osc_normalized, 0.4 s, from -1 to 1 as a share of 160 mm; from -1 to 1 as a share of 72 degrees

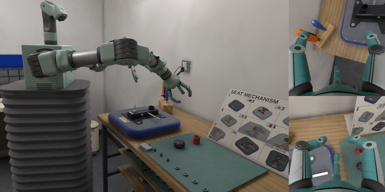R 716 -96 220, 68 12 -72, -17 -94 -31, 60, tips 0 -38 146, 33 19 147, -33 19 146. L 536 305 266, 50 -31 -81, -51 -86 1, 142, tips 0 82 147, 71 -41 147, -71 -41 147. Base. Camera 338 -1137 479, 15 96 -24, 99 -15 3

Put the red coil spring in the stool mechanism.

[-0.056, -0.293, -0.127, 0.133, 0.056, -0.175, 0.16, 0.000, 0.000, 0.000, 0.000, 0.000, 0.000, 0.000, 0.000, 0.000, 0.000, 0.000, 0.000, 0.000, 0.000, 0.000, -1.00, 0.000, 0.000, 0.000, 0.000, 0.000, 0.000, 0.000, 0.000, 0.000, 0.000, 0.000, 0.000]
